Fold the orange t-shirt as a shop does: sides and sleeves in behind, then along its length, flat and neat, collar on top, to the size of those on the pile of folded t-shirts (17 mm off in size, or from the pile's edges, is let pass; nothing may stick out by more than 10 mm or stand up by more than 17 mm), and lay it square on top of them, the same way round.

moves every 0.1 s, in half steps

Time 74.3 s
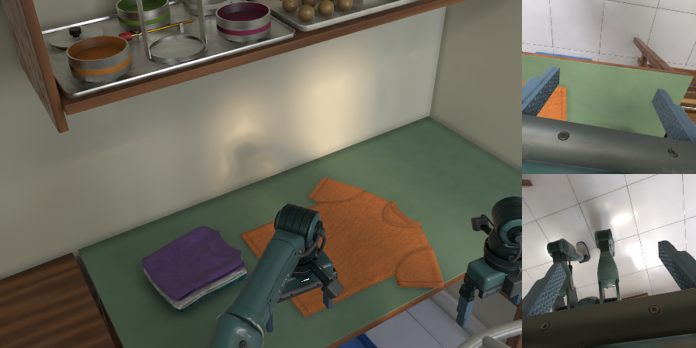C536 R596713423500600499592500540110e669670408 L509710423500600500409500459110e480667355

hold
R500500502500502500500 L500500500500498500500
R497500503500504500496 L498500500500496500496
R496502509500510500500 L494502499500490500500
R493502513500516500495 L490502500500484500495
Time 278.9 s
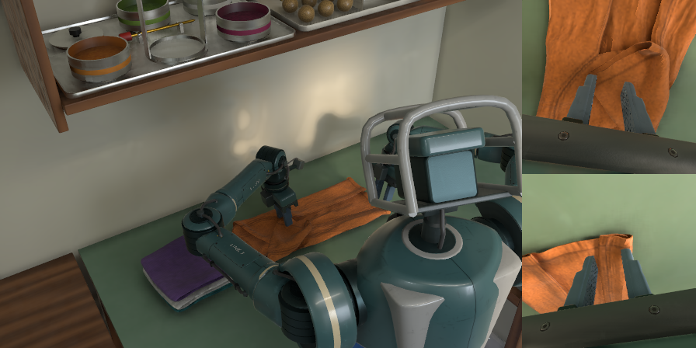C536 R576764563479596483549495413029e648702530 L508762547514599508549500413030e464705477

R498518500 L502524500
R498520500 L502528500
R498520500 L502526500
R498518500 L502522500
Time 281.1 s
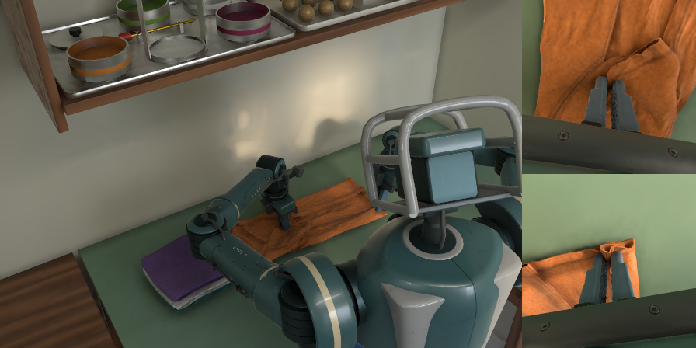C536 R574769564480596482549494413008e645705531 L507769549515599509549501413007e465708478

R498506508 L496506507
R497508505 L497506505
hold
R499506504 L499508504
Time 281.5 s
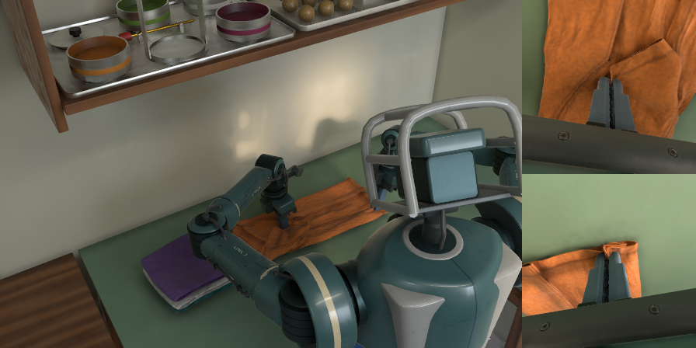C536 R574769565480596482549494413003e644705531 L507769550515599509549500413002e466709478

hold
hold
hold
R499508504 L498506501
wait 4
L499508504
R500506502
hold
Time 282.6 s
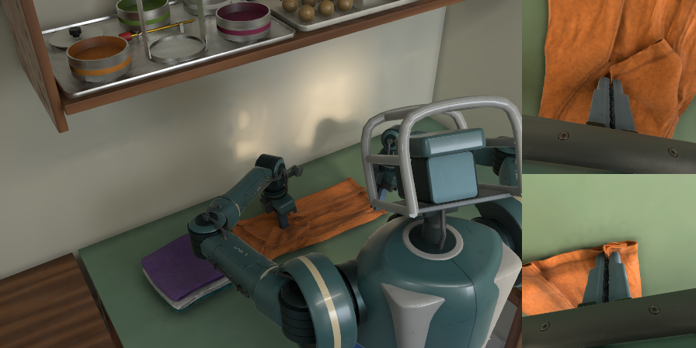C536 R574769565480596482549494413003e644705531 L507769550515599509549500413002e466709478

L498506501
R500508502
hold
hold
hold
L500508502
R500506502
hold
hold
R500508502
L498506501
hold
hold
hold
R500506502 L500508502
hold
hold
R500508502
L498506501
hold
hold
L500508502
hold
R500506502
hold
R500508502
L498506501
hold
hold
hold
R500506502 L500508502
hold
hold
R500508502
hold
L500506502
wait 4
R500506502
R500504502 L498502501500498502500
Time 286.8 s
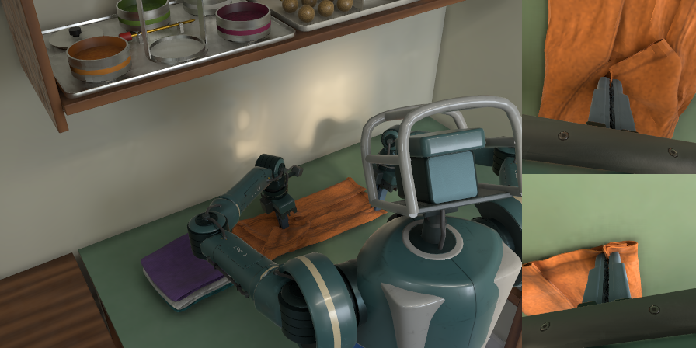C536 R574769565480596482549494413003e644705531 L507769550515599509549501413002e466709478

R499502504502500500500 L498498501500496500500
R499498504 L498494501500496500500
R500494502 L498488501500494500500
R500490502503500503500 L498482501500492500500
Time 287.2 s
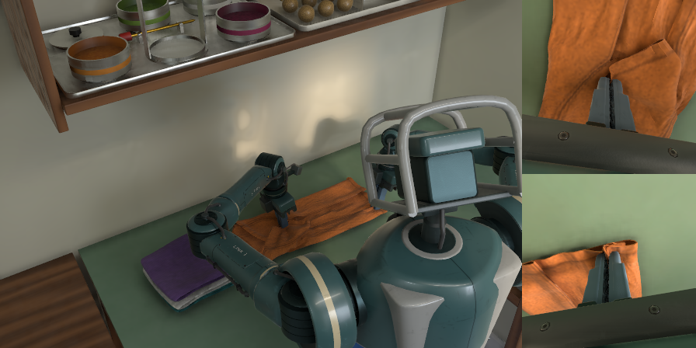C536 R573769565480596483549495413003e645704531 L506768550514599509552500414002e466708478

R499488504 L496482501500490500500
R501490504 L494484500500492500500
R499490506502500500500 L489488501500492500500
R498490508504500501500 L485488501500490500500
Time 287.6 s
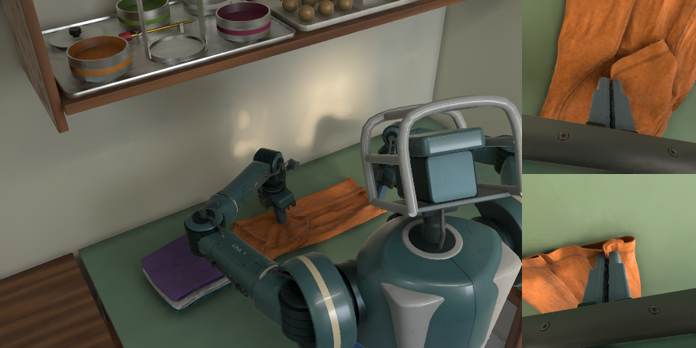C536 R573766566479596484549497413003e645703531 L505764550513599510557501418002e465706478

R498492510 L482490500500490500500
R497496512502500500500 L480494499500492500500
R495500511502500500500 L481498501500492498500
R496504509 L484502500500492498500
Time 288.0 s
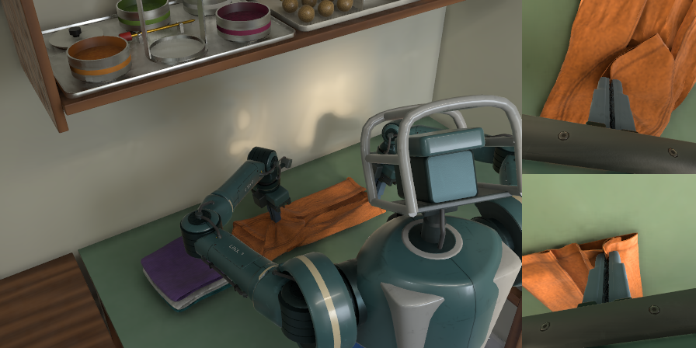C536 R573765568478597486549499413003e644703531 L501763550513599511562500422002e463705476

R498506508502500500500 L485506501500492500500
R499506506 L489508501500494500500
R499504504501500502500 L494506500500496500500
R498504501 L496504499
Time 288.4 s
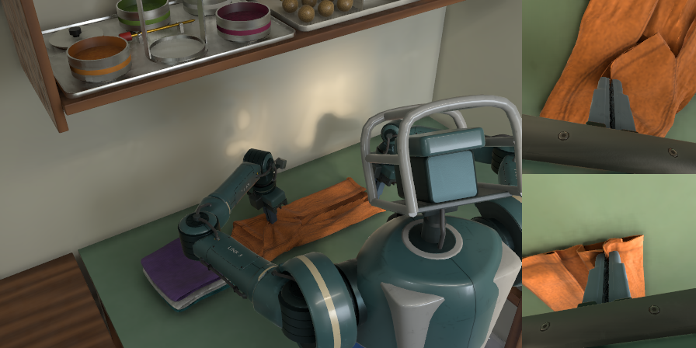C536 R572766570477597487549500413003e644704531 L499764550513598512566500425002e462706475

L498502500
hold
hold
hold
L500500500498498500500
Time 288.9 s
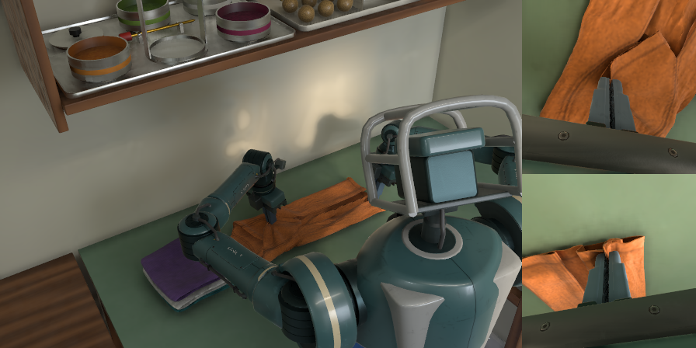C536 R572766570477596488549501413003e644704531 L498764550513599512566500425002e461706475

R500500502495500497500 L500500500495498497500
R500498502489500493500 L500498500491500494500
R499498504484500490500 L500498502484500488500
R499498506477500486500 L500498502480500483500
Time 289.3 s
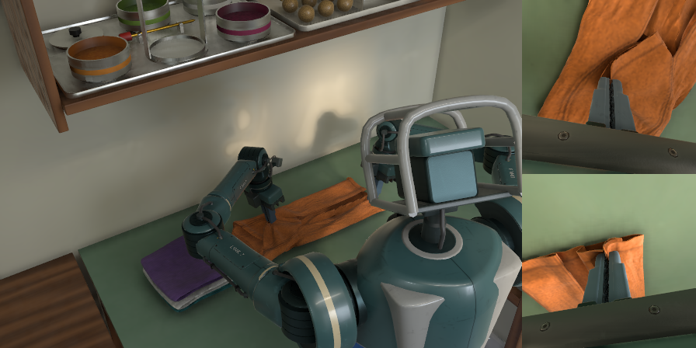C536 R572766570482596479549490413003e639704533 L498764550520598503566489426002e464706477

R497496505473500485500 L500500502478500480500
R497496503475498485500 L498498500478500482500
R500496502480498489500 L500498500483500485500
R500498502485500492506 L500498502488500489507
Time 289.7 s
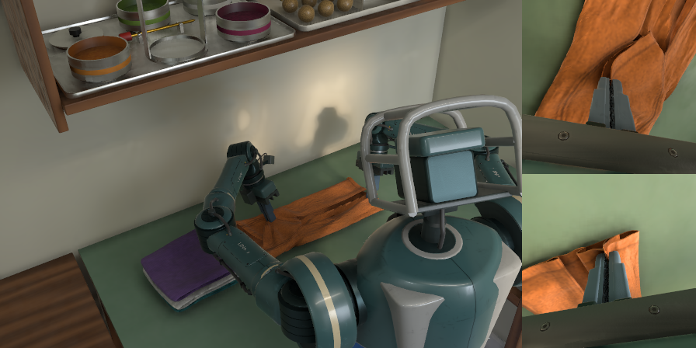C536 R571765571492592463547471417003e625704535 L498763550532594490564471429002e470708481

R497500503
R497502505498500500509 L497500503498500500510
R497502505 L497502503
R497502505 L497502505
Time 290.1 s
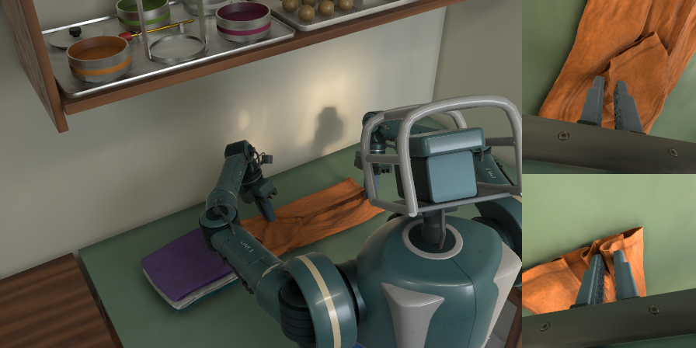C536 R571765572492592461547469417013e621705535 L498764551533594488563469429013e472708482

R497502505 L494502507
R496500507 L494500507
R495500511 L492500508
R493500513 L491500510
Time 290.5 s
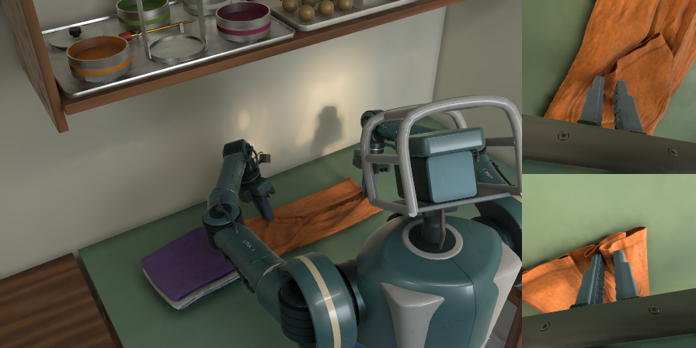C536 R570765574492592461547469417013e618705535 L496764552533594488563469429013e474707484

R492500515 L491498510
R492498515 L491496510
R493492513502500500500 L493492511502500500500
R493486511504500501500 L493488511503500503500
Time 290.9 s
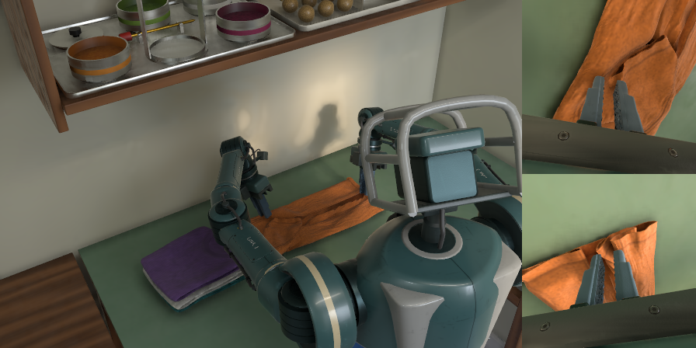C536 R568764577492592462547470417013e613705535 L494762554533594489563469429013e477706485

R496478509507500504500 L494480509507500506500
R496470507511500505500 L495470505508500508500
R499460506513500507500 L495460503510500509500
R497454503515500508500 L498454501512500509500
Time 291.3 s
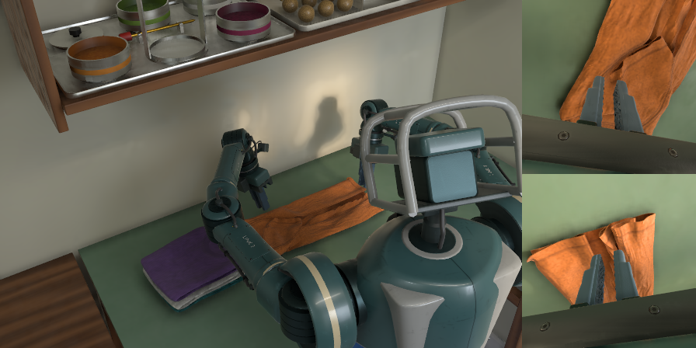C536 R567757578488594469548478415013e618701536 L493756556527596495565478427013e474703484

R500458502513500507500 L500458502512500509500
R500466500511500507500 L500466500510500509500
R500476500509500504500 L500478500507500506500
R500486500 L500486500503500503500
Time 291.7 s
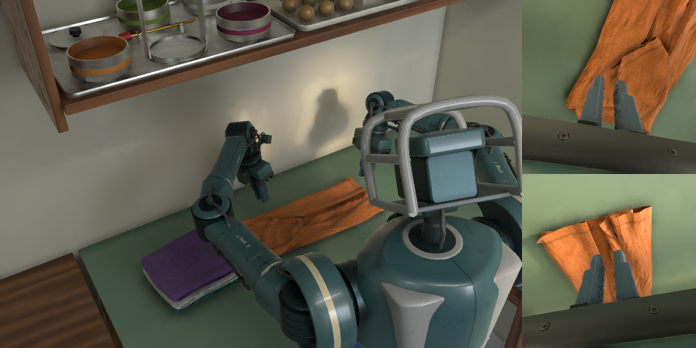C536 R567751578484596477549487414013e625697535 L493749556522598502566487426013e469699481

R500494500502500500500
hold
L500500500500500500500
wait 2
R499500498500498500500 L500500500500498500500
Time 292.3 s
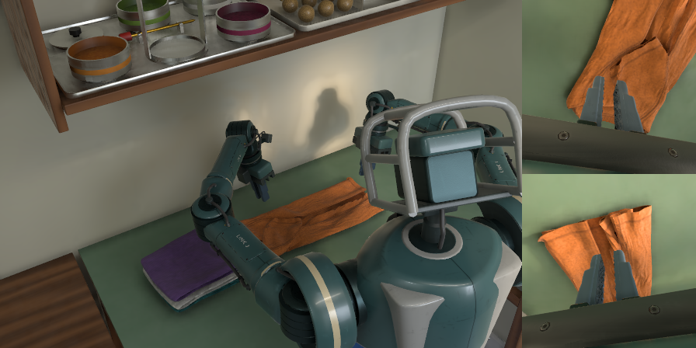C536 R567750578484596477549487414013e626697535 L493749556521598502566487426013e469699481

R498500493502496500500 L502500500500494500500
R495498486504490501500 L506500501501490502500
R495496480506486501503 L507500504501488502503
R493496471510480500500 L511500507501482502500
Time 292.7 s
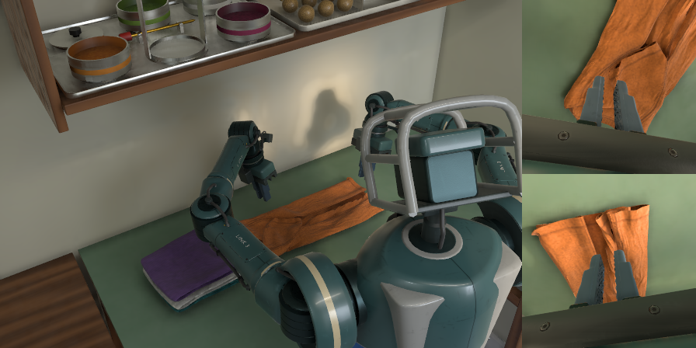C536 R566750576485596478555490417016e628697535 L494749556520598504570488430016e468699481

R492496467512474501500 L513500507501478504500
R487496462514470501500 L515498508500474506500
R483494459514468501505e517484496 L517498508501470504505
R480496458516466500500e513488497 L518500509501470504500
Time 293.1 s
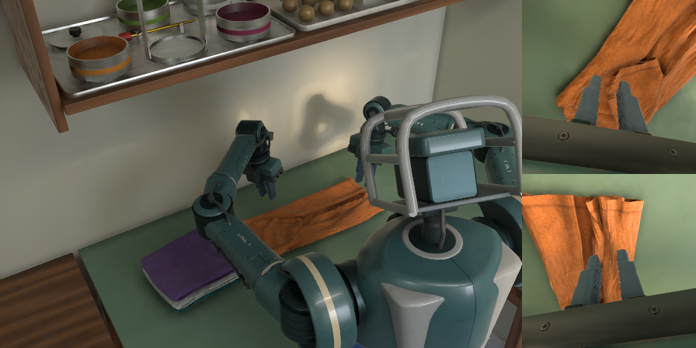C536 R564749568488598485571498429021e633695534 L497748558516598508583491445021e469698482

R477496461516464500500e504492499 L518500509500470506500
R473498467516464502500e500494500 L518500509500468506500
R472500472514466501504 L517502508501468504504
R469500476514466501500 L516500510503470505500
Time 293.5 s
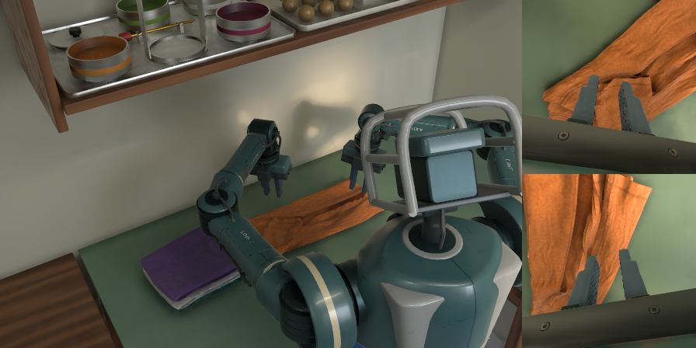C536 R559748560489599494587506450025e634693534 L501748560509599511594495465025e472697483

R465502475516464500500 L517500508502470507500
R465502477516466500500 L517502508500468506500
R465502477516466502505 L517502508501468504505
R465502477516464502500 L516504510501468504500
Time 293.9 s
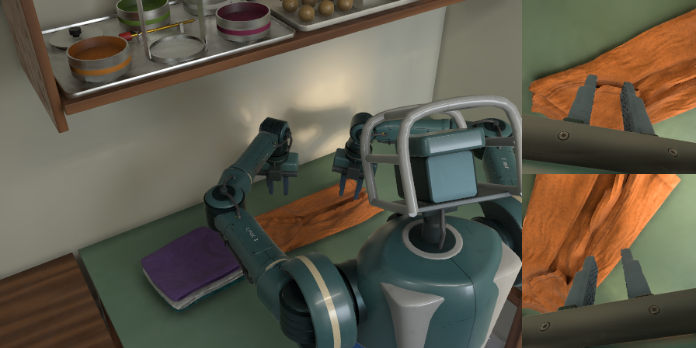C536 R551749555489599503596512475030e630693535 L504749562502599513599500488030e476696485

R465504477516466502500 L518504509503470505500
R461504476516466502500 L517506508502470507500
R461506476516466500505 L517506508500468506504
R460506478516464500500 L516508510501468504500
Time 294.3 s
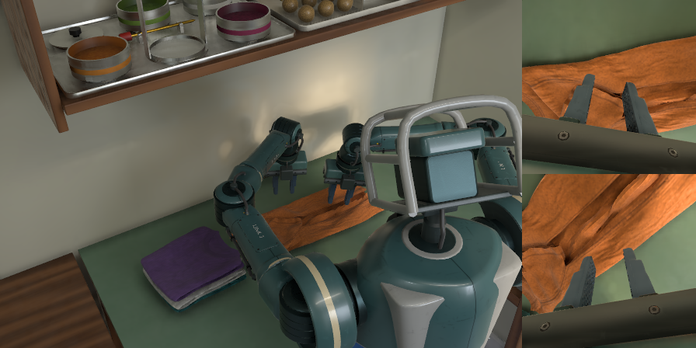C536 R543750550486598512599514502035e626693535 L508750564495599514599504511034e481695488

R460506478516464502500 L517508508501470504500
R461508476516466502500 L515510508500470506500
R460510478514468501504 L515510508500470506504
R462510478514470501500 L515510508501472504500
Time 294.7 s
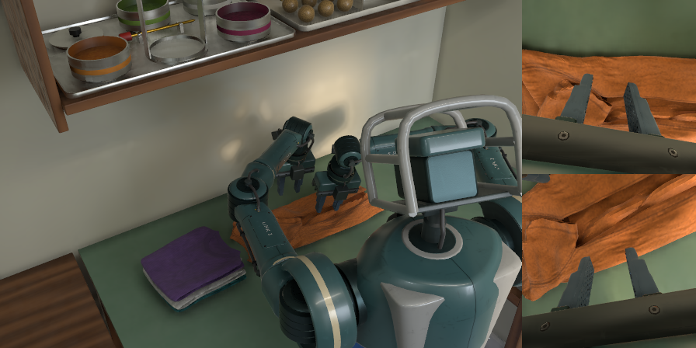C536 R535751545480596519595514529039e621693535 L511752566488598512594508532038e488696490

R466508481512472501500 L513508507501476504500
R473506485510476500500 L511506505501480504500
R478506488508482500500 L509504504501484502500
R486506490506488501500 L505504503501490502500
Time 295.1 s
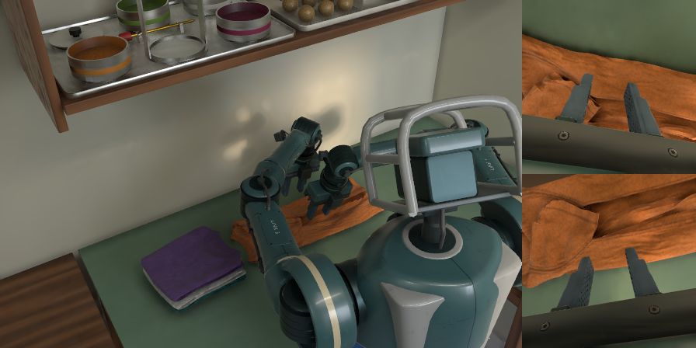C536 R529753541476594523588511546039e617694535 L513753567483598511588510547038e494696492

R491504496504494501500 L503502503500494502500
R496500499
R498500500 L500500500
hold
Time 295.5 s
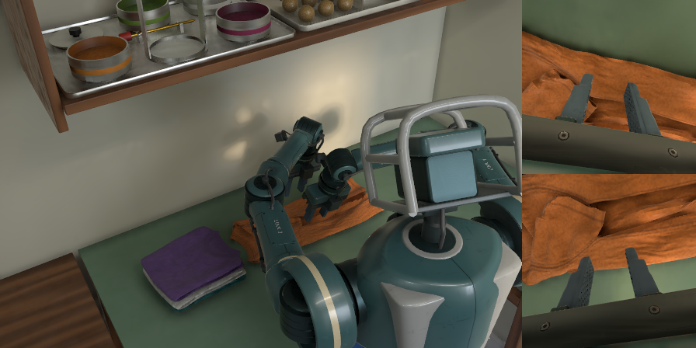C536 R528753541475594524587511549039e616694535 L514753567482598510586511549038e496696493

hold
hold
B500497500
B501492500
B502487500
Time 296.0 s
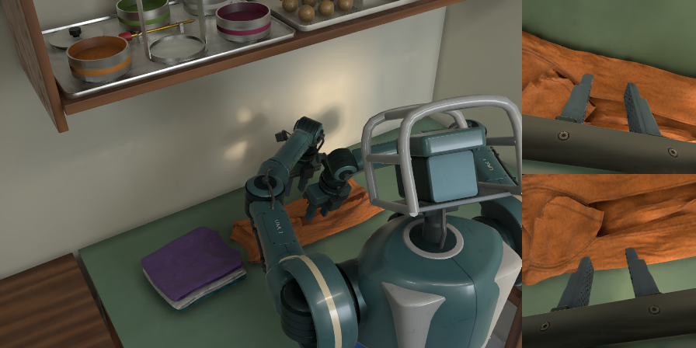C536 R529753541475594524587511549039e617694536 L515753568482598510586511549038e497696493

B503482500
B503478500
B504473500
B504470500
